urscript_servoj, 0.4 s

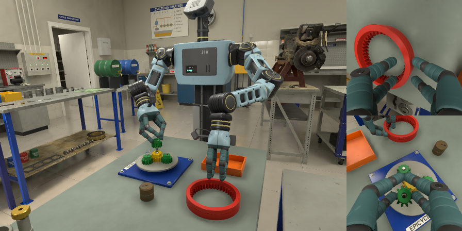R joints 34 9 -29 85 -135 71 -120, 587 1 115, 36 59 -72, 86 -51 1, 0, tips 19 -6 130, 19 7 130, -19 21 131, -19 -21 130. L joints 57 30 -62 64 -133 67 -143, 655 246 45, 39 4 -92, -92 -10 -39, 23, tips 19 20 131, 19 -20 131, -19 -20 131, -19 20 131. Torso joints 718. Base. Camera 1226 390 382, -87 -43 -25, -44 90 -3
servoj([0.5939, 0.1559, -0.5087, 1.4758, -2.3578, 1.2427, -2.0921]) # right
rq_move(255) # right
set_thumb([0.019, -0.006, 0.130]) # right
set_index([0.019, 0.007, 0.130]) # right
set_middle([-0.019, 0.021, 0.131]) # right
set_ring([-0.019, -0.021, 0.130]) # right
servoj([0.9974, 0.5312, -1.0738, 1.1180, -2.3213, 1.1773, -2.5024]) # left
rq_move(201) # left
set_thumb([0.019, 0.020, 0.131]) # left
set_index([0.019, -0.020, 0.131]) # left
set_middle([-0.019, -0.020, 0.131]) # left
set_ring([-0.019, 0.020, 0.131]) # left
set_torso([0.718])
set_base([0.000, 0.000, 0.0000])

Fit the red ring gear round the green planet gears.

servoj([0.5743, 0.1595, -0.5161, 1.4632, -2.3602, 1.2062, -2.1079]) # right
set_thumb([0.019, -0.005, 0.130]) # right
set_index([0.019, 0.004, 0.129]) # right
set_middle([-0.019, 0.017, 0.131]) # right
set_ring([-0.019, -0.017, 0.130]) # right
servoj([0.9784, 0.5124, -1.0872, 1.0730, -2.3307, 1.1279, -2.5079]) # left
rq_move(218) # left
set_thumb([0.019, 0.016, 0.131]) # left
set_index([0.019, -0.015, 0.131]) # left
set_middle([-0.019, -0.015, 0.131]) # left
set_ring([-0.019, 0.015, 0.131]) # left
set_base([0.000, 0.000, -0.0001])
